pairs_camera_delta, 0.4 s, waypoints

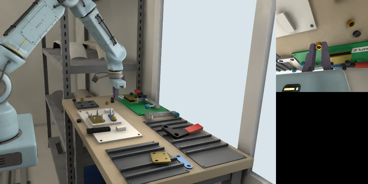R -105 20 1168, -2 97 25, -42 -24 88, 14. Base. Camera 352, 3 -97 -24

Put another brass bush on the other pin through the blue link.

position x=-6 y=+8 z=-111 rotation rx=-0.7 ry=-0.1 rz=+0.1 grip=-14 | base forward=+0 left=+0 turn_left=+0.0
